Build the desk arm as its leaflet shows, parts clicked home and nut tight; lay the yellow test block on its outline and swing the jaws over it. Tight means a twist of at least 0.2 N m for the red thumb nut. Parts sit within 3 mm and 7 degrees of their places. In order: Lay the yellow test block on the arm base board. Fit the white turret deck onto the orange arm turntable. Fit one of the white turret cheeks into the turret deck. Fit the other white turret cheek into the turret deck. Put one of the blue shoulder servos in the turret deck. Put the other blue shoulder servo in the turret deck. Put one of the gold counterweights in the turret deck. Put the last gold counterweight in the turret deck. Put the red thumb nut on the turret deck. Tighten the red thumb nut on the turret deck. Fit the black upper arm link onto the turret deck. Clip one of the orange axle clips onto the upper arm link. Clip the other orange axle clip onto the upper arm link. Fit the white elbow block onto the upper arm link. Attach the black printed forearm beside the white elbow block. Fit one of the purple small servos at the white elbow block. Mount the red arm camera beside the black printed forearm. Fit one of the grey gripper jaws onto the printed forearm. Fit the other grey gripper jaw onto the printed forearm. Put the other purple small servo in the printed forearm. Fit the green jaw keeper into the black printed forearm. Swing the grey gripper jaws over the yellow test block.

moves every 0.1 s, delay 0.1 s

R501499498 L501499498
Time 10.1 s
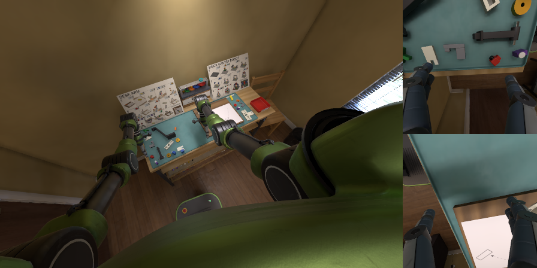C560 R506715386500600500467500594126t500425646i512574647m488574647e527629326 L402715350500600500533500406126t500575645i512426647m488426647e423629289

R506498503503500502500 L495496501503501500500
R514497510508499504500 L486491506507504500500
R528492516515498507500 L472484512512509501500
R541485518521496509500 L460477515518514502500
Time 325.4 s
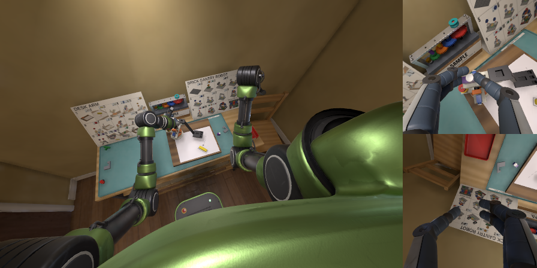C560 R564632396507592538420528447034t500474645i512525647m488525646e547647304 L457667374505569572588531465011t500514645i512490644m488481647e443651258

L499505498
Li500501500
Lt500493497m500512496
Lt500494498i500499500
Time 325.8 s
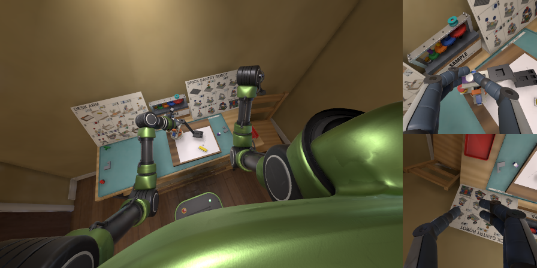C560 R564632396507592538420528447034t500474645i512525647m488525646e547647304 L457668374505569572588531465010t500514645i512491644m488481647e443651258

Lt500495498i500498500m500511496
Lt500495499m500511497
Lm500512496
Lt500497499m500506498
Lt500500499i500501500m500501500
Lt500502500i500499500m500499500
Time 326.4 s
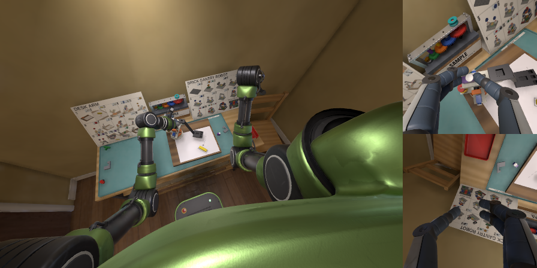C560 R564632396507592538420528447034t500474645i512525647m488525646e547647305 L457668374505569572589530465012t500514645i512489644m488480647e443651258

Lt500503500i500498500m500498500
Lt500505500i500496500m500497499
Lt500509501i500492501m500495499
Lt500510502i500492502m500496500
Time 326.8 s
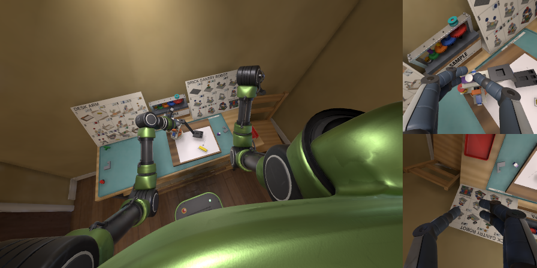C560 R564632396507592538420528447034t500474645i512525647m488525646e547647304 L457668374505569572589530465016t500516644i512487644m488477647e443651258

Lt500511502i500493502m500501500
Lt500511502i500495501
L501502499t500511502i500497501
hold
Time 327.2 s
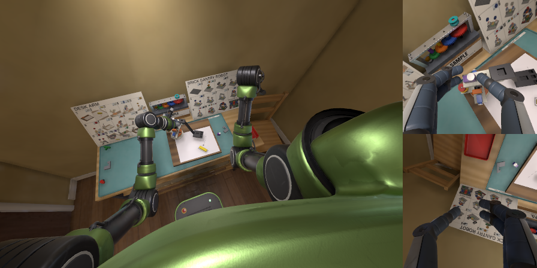C560 R564632396507592538420528447034t500474645i512525647m488525646e548647305 L457668374505569572589530465027t500522645i512479646m488477647e443651258

Lt500509502
L502498496i500499500
L503491491
L502483484t500508501
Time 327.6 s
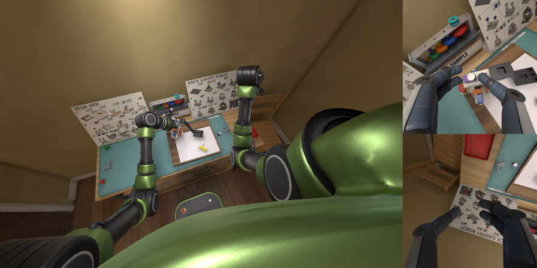C560 R564632396507592538420528447034t500474645i512525647m488525646e548647305 L457668374505569572589530465029t500524645i512478647m488477647e443651258

L501477477500499500500t500507501
L490480470499496499500
L473491464497491499500t500498500
L454505458494484498500t500494499
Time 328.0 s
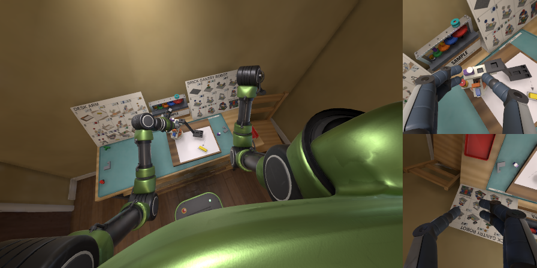C560 R564632396507592538420528447034t500474645i512525647m488525646e547647304 L456662367504570572589530466036t500531646i512477646m488477647e443652254

L440516454493478498500t500494499
L432523451491473497500i500499500m500499500
L429526449491470497500
L429526448490468496500t500501500i500498500m500498500
